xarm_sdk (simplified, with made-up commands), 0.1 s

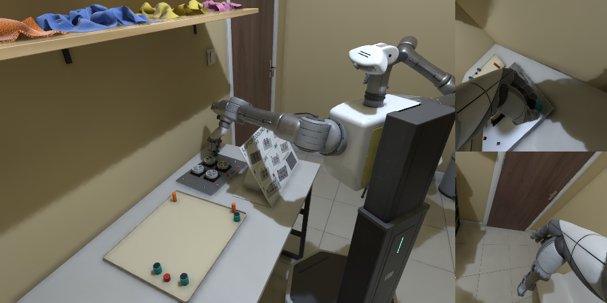R 427 -523 362, 0 0 -100, 100 0 0, 104, tips 9 -10 133, 25 112 135, 7 113 135, -11 113 131. L 743 316 40, 0 0 -100, 29 -96 0, 22, tips 15 -31 135, 26 -69 136, 6 -69 136, -11 -43 71. Base. Camera -539 856 819, 78 -38 -49, -46 -89 -5
right.set_servo_cartesian([426.8, -523.1, 361.5, -179.9, -0.1, 90.0])
right.set_gripper_position(850)
right.move_thumb(8.8, -10.0, 133.1)
right.move_index(24.9, 112.2, 134.9)
right.move_middle(6.5, 112.7, 135.3)
right.move_ring(-11.4, 113.1, 131.3)
left.set_servo_cartesian([742.7, 315.5, 39.8, -179.8, -0.1, 17.0])
left.set_gripper_position(180)
left.move_thumb(15.3, -30.8, 134.7)
left.move_index(25.8, -69.0, 135.8)
left.move_middle(6.4, -69.0, 135.5)
left.move_ring(-10.7, -43.3, 71.0)
base.move(0.0, 0.0, 0.0)

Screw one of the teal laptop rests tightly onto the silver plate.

right.set_servo_cartesian([426.8, -522.9, 361.6, -179.8, -0.1, 90.0])
left.set_servo_cartesian([742.8, 316.5, 39.9, -179.7, 0.0, 15.5])
left.set_gripper_position(54)
left.move_thumb(16.2, -40.8, 131.7)
left.move_index(24.8, -66.0, 133.8)
left.move_middle(6.4, -67.0, 133.5)
left.move_ring(-10.7, -43.3, 69.0)
base.move(0.0, -0.1, 0.0)
